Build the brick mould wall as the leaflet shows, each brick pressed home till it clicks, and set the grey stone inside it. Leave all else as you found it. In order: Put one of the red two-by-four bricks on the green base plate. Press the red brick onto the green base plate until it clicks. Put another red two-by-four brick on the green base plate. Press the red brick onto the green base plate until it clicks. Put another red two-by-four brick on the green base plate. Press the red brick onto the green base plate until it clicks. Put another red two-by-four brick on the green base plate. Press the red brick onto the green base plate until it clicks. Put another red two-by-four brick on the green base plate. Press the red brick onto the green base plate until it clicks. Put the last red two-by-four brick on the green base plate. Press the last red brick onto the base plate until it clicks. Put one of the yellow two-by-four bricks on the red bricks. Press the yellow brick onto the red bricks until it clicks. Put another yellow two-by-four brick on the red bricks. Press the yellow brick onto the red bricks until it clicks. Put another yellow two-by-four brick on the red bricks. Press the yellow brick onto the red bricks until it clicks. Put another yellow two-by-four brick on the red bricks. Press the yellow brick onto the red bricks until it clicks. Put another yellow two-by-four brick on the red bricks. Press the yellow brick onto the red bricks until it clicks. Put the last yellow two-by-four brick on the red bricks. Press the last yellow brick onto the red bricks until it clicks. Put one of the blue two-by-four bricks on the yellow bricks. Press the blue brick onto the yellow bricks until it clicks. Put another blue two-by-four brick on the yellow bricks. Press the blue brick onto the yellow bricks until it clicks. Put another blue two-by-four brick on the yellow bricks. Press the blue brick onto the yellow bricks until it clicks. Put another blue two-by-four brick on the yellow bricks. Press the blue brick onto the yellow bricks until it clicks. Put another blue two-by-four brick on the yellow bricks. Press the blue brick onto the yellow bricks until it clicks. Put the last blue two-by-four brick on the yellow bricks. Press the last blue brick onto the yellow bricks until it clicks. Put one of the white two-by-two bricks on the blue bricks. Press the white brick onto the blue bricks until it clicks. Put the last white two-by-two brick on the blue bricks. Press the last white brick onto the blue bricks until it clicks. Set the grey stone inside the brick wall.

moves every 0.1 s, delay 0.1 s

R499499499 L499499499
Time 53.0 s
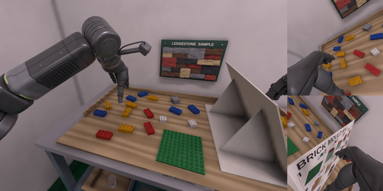C529 R598550320500600500505500600096t515488623i521606624m504606625r487607622l472604602e625516224 L481554355500600500496500400096t515512623i521394624m504394625r487393622l472396602e416539297

hold
Li501500500r500511501l500502501
Li502500500m501500500r500542494l502524507
Li502500500m502500500r502563467l506554496
Lr503551448l507561468
Ll504537454
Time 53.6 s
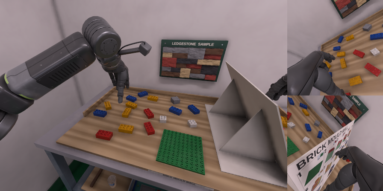C529 R598550320500600500505500600096t515488623i521606624m504606625r487607622l472604602e625516224 L481554356500600500496499400096t515512623i523395624m505394625r488437614l474423609e416539297

Ll502511463
Ll500500484
Li501502501r500499495l501500495
R505493495500501501500 L503504499500504500500t500494501i501509501m500506500l500500498
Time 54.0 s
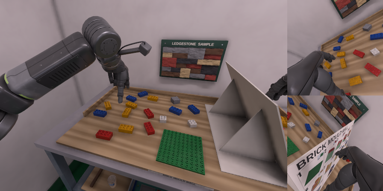C529 R598550320500600500504500600096t515488623i521606624m504606625r487607622l472604602e625516224 L481554355500600500496500400096t515512623i523394624m506394625r490461571l479461562e416539297

R515485489499503503500 L509511499500510500500t500489501i500514501m500512500
R528476482498505505500 L516519499500518500500t500489501i500512500m500512500
R537470478497507508500 L520523500500524499500t500488500i500510500m500512500
R542466475496509510500 L521524500501528499500t500487500i500511500m500512500
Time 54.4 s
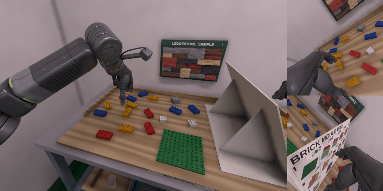C529 R603545317496600498508502600096t515488623i521606624m504606625r487607622l472604602e626518221 L485558356499600499483499401081t515502624i524408626m506404625r490460566l479461560e417542298

R542465474496510511500 L520523500501529500500t500487500i500510500m500512500
R541466474496511511500 L518522500500530500500t500495500i500501500m500502500
R542466475496512512500 L518522500500530499500t501483499i499507500m500507499r500500498l500500498
R542466475497511512500 L518522500500529499500t500497500i500502500m500504500r500500499l501500500
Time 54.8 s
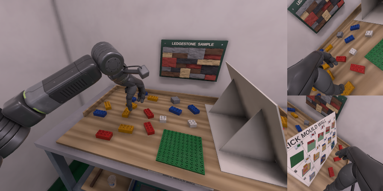C529 R620532306480598495521509597096t515488623i521606624m504606625r487607622l472604602e627520217 L493568356499600500445499416056t515489624i524418626m506417625r490460566l479461560e417551300

R542466474498511512500 L518522500500529500500t500490499i500507499m500507499r500500499l500500499e512516504
R542466474498510511500 L519523500501530500500t499505500i501499499m500501500r500500501l500500501e516514505
R542466473498510511500 L519525500501529499500i500499500e518515505
R536469477499508509500 L517525500500525499500
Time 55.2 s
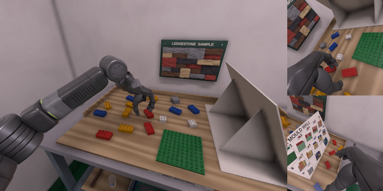C529 R637518296463593497534517593096t515488623i521606624m504606625r487607622l472604602e625516217 L501578356500600500416500446043t515480624i524423625m506422625r490460565l479461559e422558302

R528476482499506506500 L512522500500519500500
R517484488 L506515499500512500500
R506492494500501500500 L501506499
L499500499
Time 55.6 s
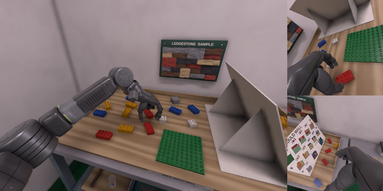C529 R649509289454589499540522589096t515488623i521606624m504606625r487607622l472604602e620510225 L507587356500600500404500471049t515486624i524421625m506421625r490460566l478461560e428563303

L499498499501500500500
hold
L499499499
hold
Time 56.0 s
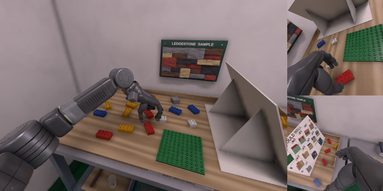C529 R649508289454589500540521589096t515488623i521606624m504606625r487607622l472604602e619509226 L507587357500600500404500472049t515486624i523421625m506421625r490460566l478461560e428563303

R497498499
R497498498
hold
hold
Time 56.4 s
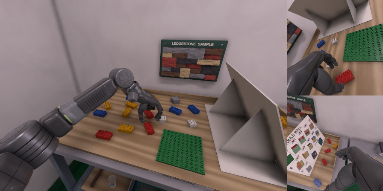C529 R649508289454589499540521589096t515488623i521606624m504606625r487607622l472604602e619509226 L507587356500600500404500472049t515486624i523421625m506421625r490460566l478461560e428563303

hold
L498512500t500496500i500503500m500503500
L496525501t500495500i500505500m500504500
L496530501499499500500t500495500i500505500m500504500
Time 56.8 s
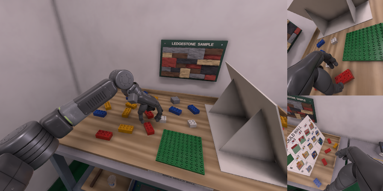C529 R649508289454589500540521589096t515488623i521606624m504606625r487607622l472604602e619509226 L507590357500600500404500472046t515484624i523423625m506423625r490460566l478461560e428564303

L497522500t500496500i500505500m501504500
L499513499t500496500i500505500m501504500
L499506498i500505500m500504500
Lt500496500i500505500m500504500
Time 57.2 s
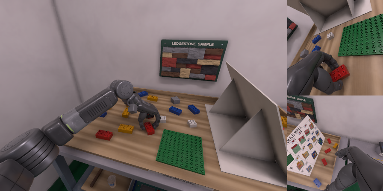C529 R649508289454589499540521589096t515488623i521606624m504606625r487607622l472604602e620509226 L506599357500600499404500471035t515479624i523429625m507428625r490460566l478461560e427570302

Lt500496500i500505500m500504500
Lt500496500i500505500m500504500
L499496500t500501500i500501500m500504501
L499483500t500499499i500502499m500499500
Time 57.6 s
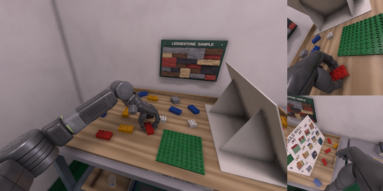C529 R649508289454589500540521589096t515488623i521606624m504606625r487607622l472604602e620509226 L506599357500600499404500471029t515477624i524433626m506432625r490460566l478461560e427570302

L501469498501499500500t501492499i500504499m500501499r500500499l500500499
L511466493501491500500t502485497i499507498m500504498r500500497l501500497
L521472488500482500500t502483496i499508498m499507498e505480502
L527485485500474500500i499509498r500500497l501499497
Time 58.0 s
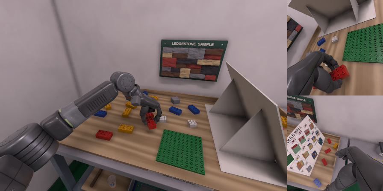C529 R649508289454589499540521589096t515488623i521606624m504606625r487607622l472604602e620509226 L509589356500600500407500463027t515475624i524433625m507432625r490460564l479461558e428566303

L527496486500470500500i499510498r500500497l501499497
L527503486500469500500m500507498
L526504487500468499500r500500497l500500498
L526506486500468499500
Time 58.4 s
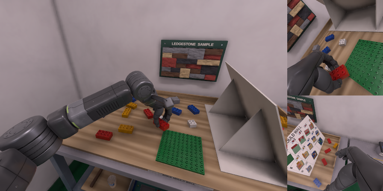C529 R649508289454589499540521589096t515488623i521606624m504606625r487607622l472604602e620509226 L520588350499600500429500429027t515475624i524434626m506433625r490460561l479460555e432560304

L525508486500469499500r500500497l500500498
L521510488500474500500
L514510491500481500500
L506507496500490500500r499499498l500499499
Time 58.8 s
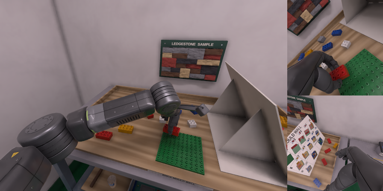C529 R649508289454589499540521589096t515488623i521606624m504606625r487607622l472604602e619509226 L529592346500600500462500408027t515475624i524434626m506433625r491460558l479460552e442559305

R497498499 L501502498
hold
L499499499500500500500
Lr500498499l500499499e501496500
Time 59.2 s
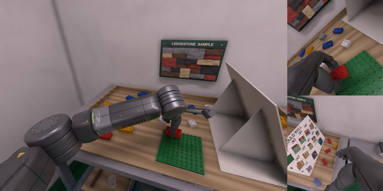C529 R649508289454589499540521589096t515488623i521606624m504606625r487607622l472604602e619509225 L531593345500600500467500406027t515475624i524434626m506433625r490459557l479459552e445560305

hold
hold
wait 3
L498498498
hold
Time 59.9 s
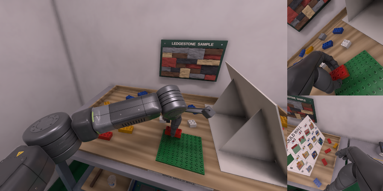C529 R649508289454589499540521589096t515488623i521606624m504606625r487607622l472604602e619509226 L531593345500600500467500406027t515475624i524434626m506433625r490457556l478458551e445558305

hold
hold
L501501500501497499500
L503502501503495499500
L503504500
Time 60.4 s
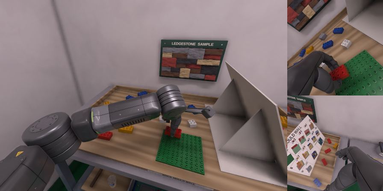C529 R649508289454589500540521589096t515488623i521606624m504606625r487607622l472604602e619509226 L531593345500600500468500405027t515475624i524434626m506433625r490457556l478458551e445559305

L501504499501498500500
L499505499
L499505499
L499505499
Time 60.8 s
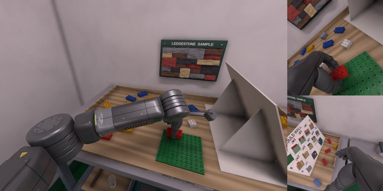C529 R649508289454589499540521589096t515488623i521606624m504606625r487607622l472604602e619509226 L532595345501600502472502404027t515475624i524434626m506433625r490457556l478458551e446560305

L499503499
L499501499
hold
hold
Lt501492499i499505499m500503499
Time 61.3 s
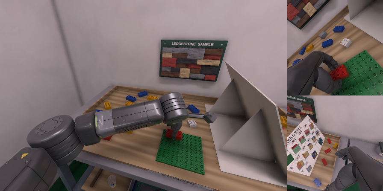C529 R649508289454589500540521589096t515488623i521606624m504606625r487607622l472604602e619509226 L532597345501600502472502404027t515476624i524434626m506433625r490457556l478458551e446561305

L499499499t500501500i500501500m500501500
Li500499500m500499500
L499497499t500501500i500498500m500498500
L499491499t500501500i500497500m500497500
L499484499t500502500i500497500m500497500
L498481498496501501500t500508500i500490500m500492500r500500503l500501503
L497482494492502502500t500509500i500489499m500491500r500501504
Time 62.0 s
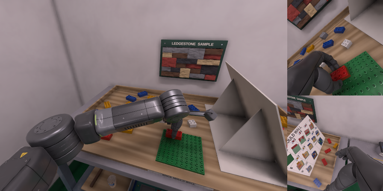C529 R649508289454589499540521589096t515488623i521606624m504606625r487607622l472604602e619509226 L532595345501600502472502404032t515478624i524431626m506430625r490457556l478458551e447559304

L494489483491503502500t500506500i500492499r500502507l501502506
L492498475493502502500l500501504
L493509480r500499503l500500503
L496516491r500500502l500500502e497506500
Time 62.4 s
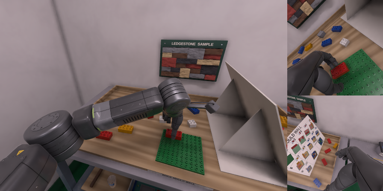C529 R649508289454589500540521589096t515488623i521606624m504606625r487607622l472604602e619509226 L530590339498600492469491405050t515486624i524420625m506421625r490459562l478460556e446557304

L498521498r500500502
L499524499r500501503
L498524498i499498501r500501501l501500501
Lm500498503r500501501
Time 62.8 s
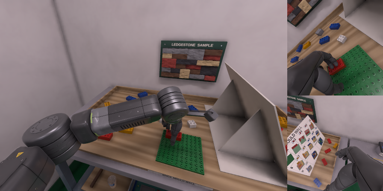C529 R649508289454589500540521589096t515488623i521606624m504606625r487607622l472604602e620510226 L530594339499600494469493405048t515486624i524423625m506422623r490459565l478460558e445560306

Li500496501
Li500496501m501497504l500501501
Li500495501
L497509499
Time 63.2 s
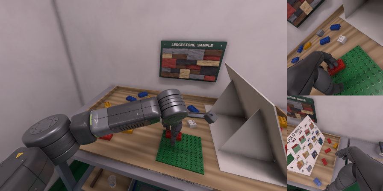C529 R649508289454589500540521589096t515488623i521606624m504606625r487607622l472604602e620510227 L530594339499600496469496405048t515486624i524423625m506422623r490460566l479461559e445560306

L498491499i500494501m501496504
L491482501m501496504
L478483503
L461489504500499500500i500502500m500502499
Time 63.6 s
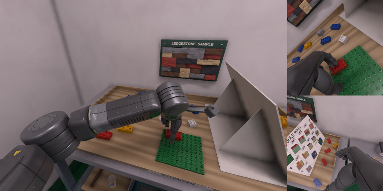C529 R649508289454589499540521589096t515488623i521606624m504606625r487607622l472604602e619509225 L527590338497600491469491405053t515486624i524418626m507418628r490460566l479461560e444558304

L449494504i500503500m499503498e455500496
L442495506502499499500e448501493
L440496507502499499500e447502489
L441496507502499499500
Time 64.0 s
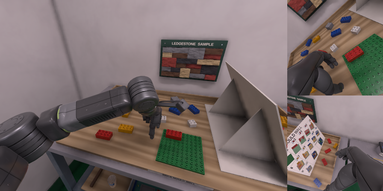C529 R649508289454589500540521589096t515488623i521606624m504606625r487607622l472604602e619509226 L507587340498600493470493405051t515486624i524420626m506420626r490460566l479461560e428557303

L440495507502499499500
L441496507502499500500
L441496507503499500500
L440497507e456502474
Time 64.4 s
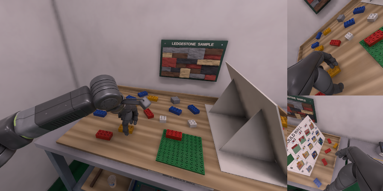C529 R649508289454589500540521589096t515488623i521606624m504606625r487607622l472604602e620509226 L484586344499600497472496404051t515486624i524420626m506420626r490460566l479461560e408560296

L440498507502500499500e458502471
L448501506502500499500e465503473
L461505505
L477507503501499500500
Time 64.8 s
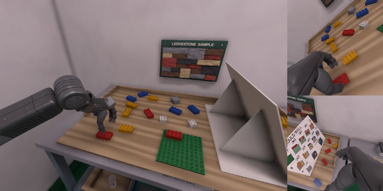C529 R649508289454589500540521589096t515488623i521606624m504606625r487607622l472604602e620509226 L462586347501600500472500404051t515486624i524420626m506420626r490460566l479461560e391561285

L490504501
hold
L499499499
hold
L499501499t500498500i500503499m500504499
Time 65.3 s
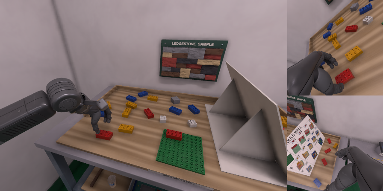C529 R649508289454589499540521589096t515488623i521606624m504606625r487607622l472604602e620509226 L458588348500600500472500404051t515486624i524420626m506420626r490460566l479461560e387562282

L499510499500499500500t500495500i500505499m500506499
L498521499499497501500i500505500
L498525499t500496500i500504500m500505500
L499522499500499500500t500496500i500504500m500504500
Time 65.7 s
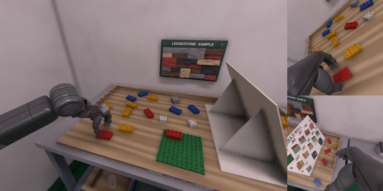C529 R649508289454589500540521589096t515488623i521606624m504606625r487607622l472604602e620509226 L458594348500600499475499403041t515482624i524425625m506426625r490460566l479461560e387564282

L499514499t500496500i500505500m500504500
L499507499t500496500m500504500
Lt500496500i500504500m500504500
Lt500496500i500505500m500504500
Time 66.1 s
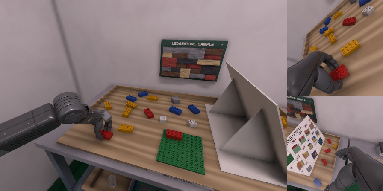C529 R649508289454589500540521589096t515488623i521606624m504606625r487607622l472604602e620509226 L458599348500600500475500403032t515477624i524430625m506431625r490460566l479461560e387567281

Lt500496500m500499500
L499497499t500499500i499500500m501500500
L499483499t501493498i500502499m500503499r500500499l500500499
L502469498t501487497i499505498m500506498r500500497l501500497
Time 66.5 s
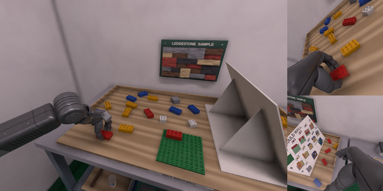C529 R649508289454589499540521589096t515488623i521606624m504606625r487607622l472604602e620509226 L458598348500600500475499403030t515477625i523432626m507431625r490460566l479461560e387567281

L518462493t501484496i499508498m499508498
L537465487500502500500r500500497l501499497e523481521
L553475482500503500500i499508498r500500497l501499497e532483526
L560486480500503500500r500500497e538488527
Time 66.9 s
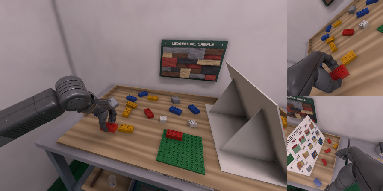C529 R649508289454589500540521589096t515488623i521606624m504606625r487607622l472604602e620509226 L468585345500600500474500404027t515475624i523433625m506433625r490460563l479461556e392561286

L563493479500504500500m500507497r500500497l500500498e543492527
L563495479500504500500e546492525
L563496479500504500500r500499497l500500498e550492523
L560495480500503499500e551492519
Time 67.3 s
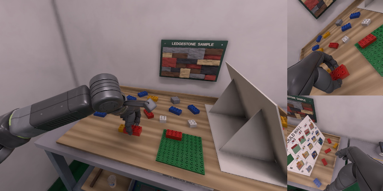C529 R649508289454589499540521589096t515488623i521606624m504606625r487607622l472604602e620509226 L493582336499600500469499405027t515475624i523433625m506433625r490460559l479460554e408557297

L549496483500502499500e543493514
L536497487500502499500m500507498r499499499l500499499
L519498493
hold
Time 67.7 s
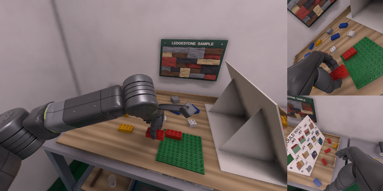C529 R649508289454589499540521589096t515488623i521606624m504606625r487607622l472604602e619509226 L511581330500600500466499406027t515475624i523433625m506433625r490459557l479460552e425554302

Lr500499499l500499499
hold
hold
Lr500498499 B503497502
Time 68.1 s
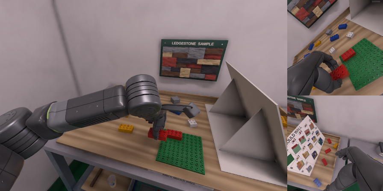C529 R649508289454589500540521589096t515488623i521606624m504606625r487607622l472604602e619509226 L512581330500600500466500406027t515475624i523433625m506433625r490458556l478458551e427554303

B511488509
B522476517
B531468523
B532467524
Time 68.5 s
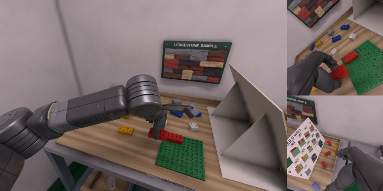C529 R649507289454589500540520589096t515488623i521606624m504606625r487607622l472604602e619509225 L513580331501600500466500406027t515475624i523433625m506433625r490457556l478458551e428554304

B526473520
B515484512
hold
hold
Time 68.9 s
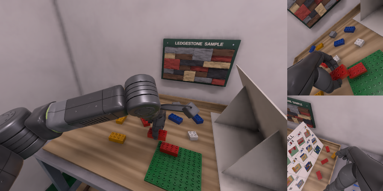C530 R648508288453588499540522589096t515488623i521606624m504606625r487607622l472604602e617508223 L511581329500600499466499406027t515475624i523433625m506433625r490457556l478458551e424553300

hold
hold
hold
L502500502500500501500
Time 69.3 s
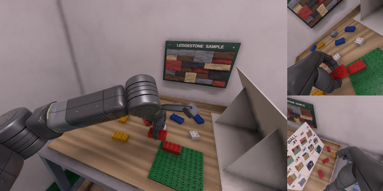C529 R649508289454589500540521589096t515488623i521606624m504606625r487607622l472604602e620509226 L513581330500600500466500406027t515475624i523433625m506433625r490457556l478458551e427554303

L498498499
hold
hold
hold
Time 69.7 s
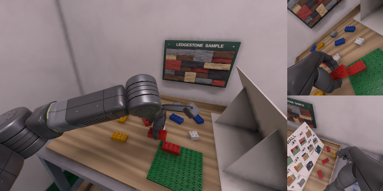C529 R649507289454589500540521589096t515488623i521606624m504606625r487607622l472604602e619509226 L512580330500600500466500406027t515475624i523433625m506433625r490457556l478458551e427553303

hold
R499499499 L511501496
L523504492500501500500
L536506489500502500500
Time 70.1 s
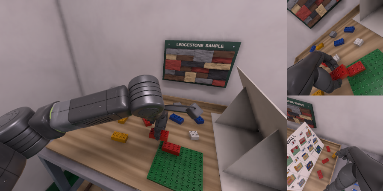C529 R649508289454589499540521589096t515488623i521606624m504606625r487607622l472604602e619509226 L515581329500600500466500406027t515475624i523433625m506433625r490457556l478458551e428553303

L543509487500502500500
L546510486500502500500
L544511486501502499500e541501500
L534512489501502499500
